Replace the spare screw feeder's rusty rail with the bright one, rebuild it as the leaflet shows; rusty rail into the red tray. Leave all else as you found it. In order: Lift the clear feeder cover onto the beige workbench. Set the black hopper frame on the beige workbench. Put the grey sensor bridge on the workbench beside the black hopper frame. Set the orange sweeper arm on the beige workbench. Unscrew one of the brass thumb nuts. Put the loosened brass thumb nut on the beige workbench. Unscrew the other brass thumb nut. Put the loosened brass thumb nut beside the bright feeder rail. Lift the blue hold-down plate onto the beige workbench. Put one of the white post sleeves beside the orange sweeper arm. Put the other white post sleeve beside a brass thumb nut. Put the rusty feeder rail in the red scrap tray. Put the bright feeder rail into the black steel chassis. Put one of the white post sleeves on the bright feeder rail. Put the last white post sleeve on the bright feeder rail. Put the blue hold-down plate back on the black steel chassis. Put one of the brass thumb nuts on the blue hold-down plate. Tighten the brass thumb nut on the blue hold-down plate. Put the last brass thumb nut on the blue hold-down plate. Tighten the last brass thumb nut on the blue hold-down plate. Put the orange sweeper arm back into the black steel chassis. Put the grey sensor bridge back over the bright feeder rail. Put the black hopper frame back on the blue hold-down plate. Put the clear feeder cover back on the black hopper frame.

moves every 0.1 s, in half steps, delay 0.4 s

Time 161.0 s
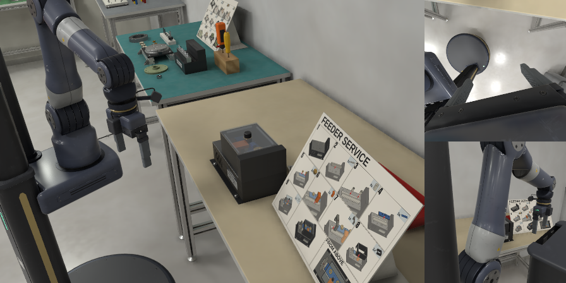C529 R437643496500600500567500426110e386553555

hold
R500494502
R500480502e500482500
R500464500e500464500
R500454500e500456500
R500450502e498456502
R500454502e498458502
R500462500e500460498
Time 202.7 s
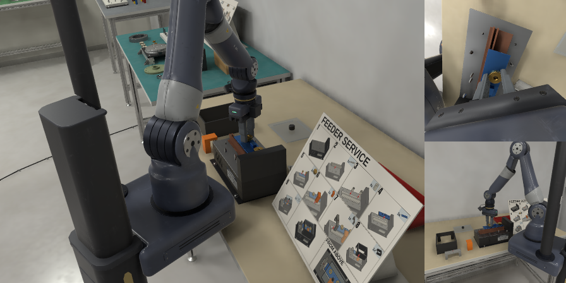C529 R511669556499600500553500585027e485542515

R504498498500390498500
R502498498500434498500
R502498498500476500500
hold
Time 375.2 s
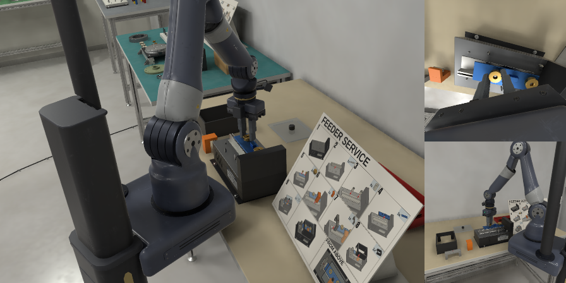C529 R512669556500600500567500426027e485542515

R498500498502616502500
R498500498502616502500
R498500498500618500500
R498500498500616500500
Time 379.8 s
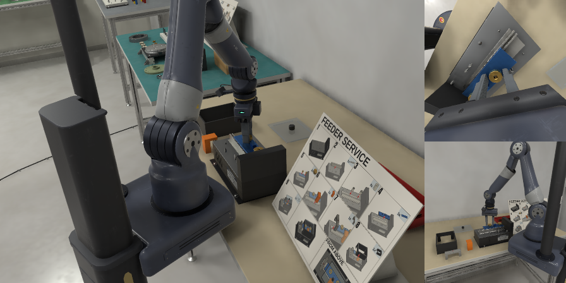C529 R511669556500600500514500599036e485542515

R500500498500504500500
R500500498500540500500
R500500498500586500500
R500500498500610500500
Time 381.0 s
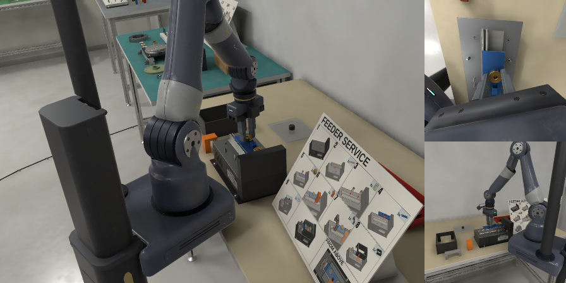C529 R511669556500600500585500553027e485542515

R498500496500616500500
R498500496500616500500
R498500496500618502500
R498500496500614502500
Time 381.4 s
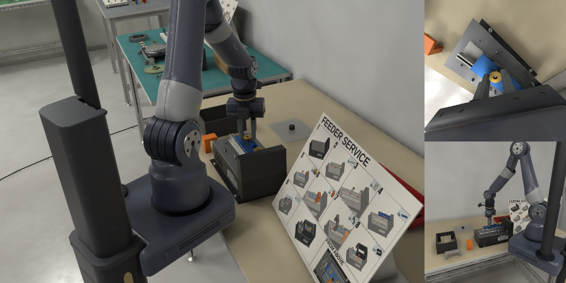C529 R512669556500600500594500467027e485542515

R498500498502618500500
R498500498502620500500
R498500498502618502500
R498500498502616502500
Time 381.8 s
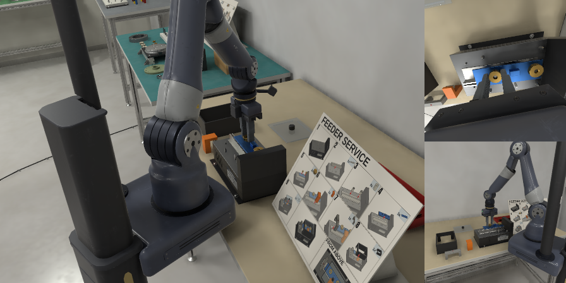C529 R512669556500600500534500406027e485542515

R498500498502618500500
R498500498500618500500
R498500500500618500500
R498500500500616500500
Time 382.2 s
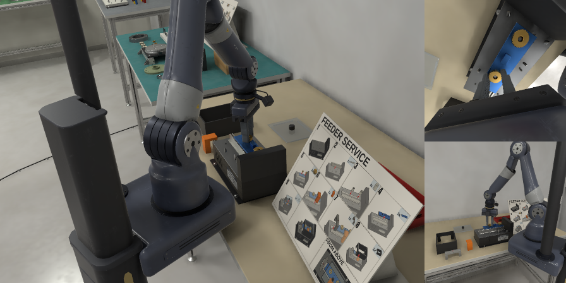C529 R512669556500600500448500415027e485542515

R498500500502614500500
R498500500502576500500
R500500500500532500500
hold
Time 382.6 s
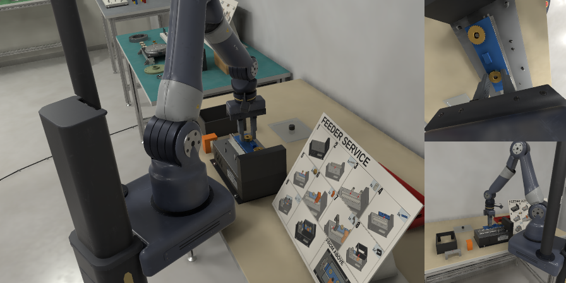C529 R512669556500600500401500488027e485542515

hold
R500500500500498500510
R500500500500498500508
R500500500500500500500
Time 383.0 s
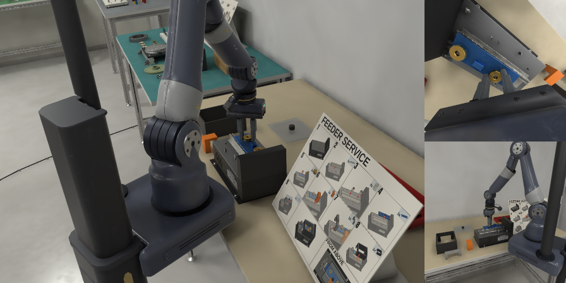C529 R511669556500600500406500533027e485542515

R500498498
R500498498500496500500
R500498498500460500500
R500500498500414500500
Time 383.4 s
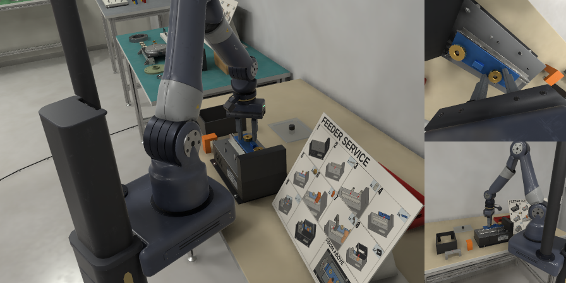C529 R511669556500600500405500532035e485542515

R500500498500388500500
R500500498500382500500
R500498498500382500500
R500498498500382500500
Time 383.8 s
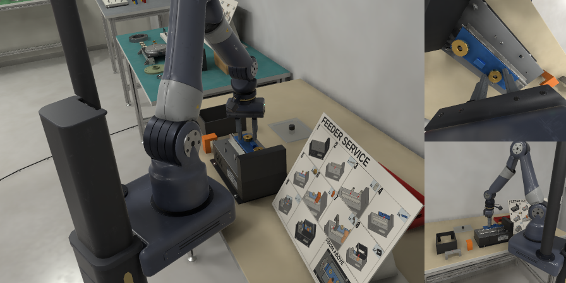C529 R511669556500600500401500512035e485542515

R500500498500382500500
R500500500500382500500
R500500500500382500500
R500498498500382500500
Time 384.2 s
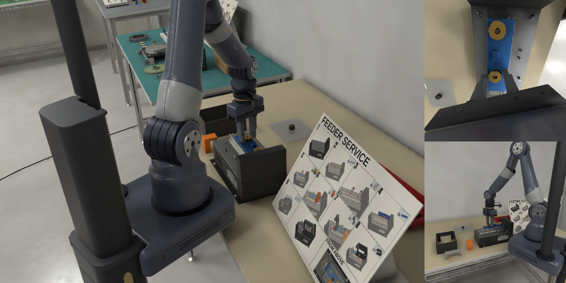C529 R511669556500600500428500430035e485542515

R500498498500384500500
R500498498500382500500
R500500498500384500500
R500500498500384500500
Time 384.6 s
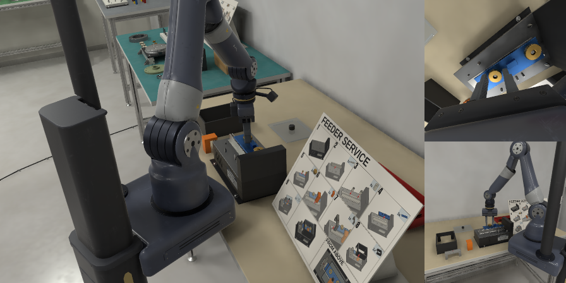C529 R511669556500600500510500400035e485542515

R500500498500386500500
R500500498500382500500
R500498498500382500500
R502498500500384500500
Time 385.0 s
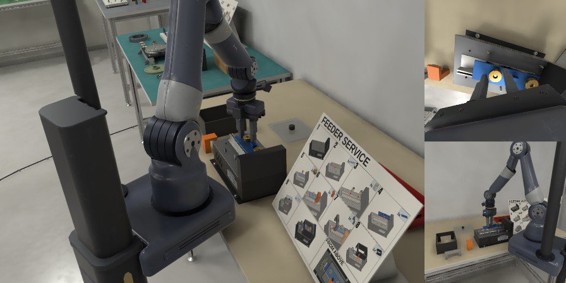C529 R511669556500600500584500445035e485542515

R502500500500384498500
R500500498500384498500
R498498498500384500500
R500498498500386500465
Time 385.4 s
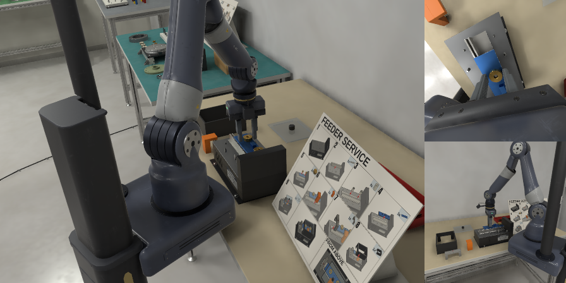C529 R511669556500600500595500531035e485542515

R500500498500424500500
R500500498500472500500
hold
R500500498500504500500
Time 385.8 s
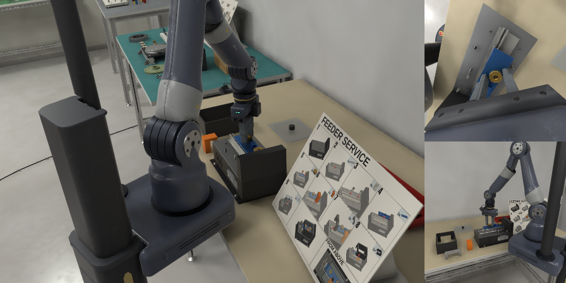C529 R511669556500600500535500594035e485542515

R500500498500540500500
R500500498500588500500
R500500498500612500500
R500500498500616500500
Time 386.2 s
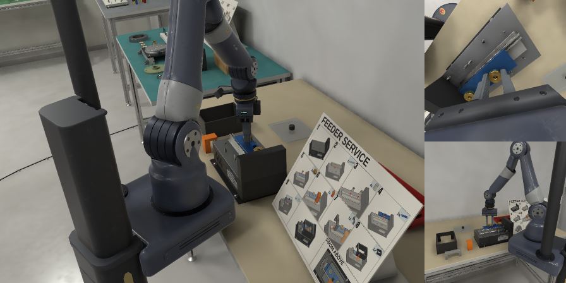C529 R511669556500600500513500599027e485542515

R500500498500618500500
R500500498500620500500
R500500498500618500500
R498500498500614500500
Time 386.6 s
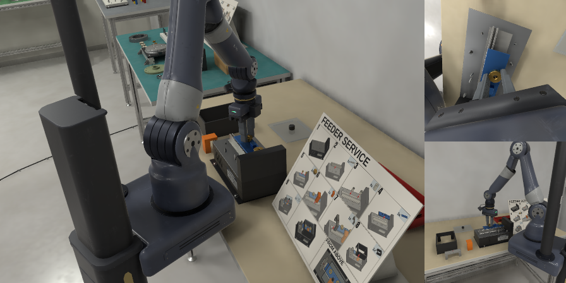C529 R511669556500600500570500571027e485542515

R498500498500616500500
R498500498500620500500
R498500498502618500500
R498500498502618500500
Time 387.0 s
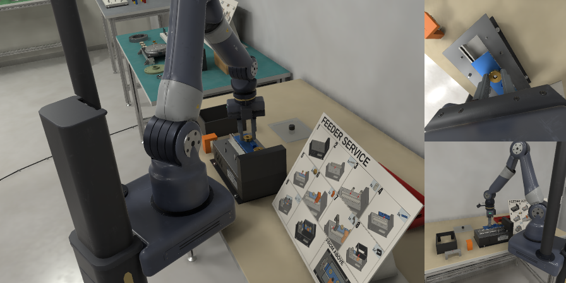C529 R512669556500600500599500490027e485542515

R498500498500618500500
R498500498500620502500
R498500498502618502500
R498500498502618500500
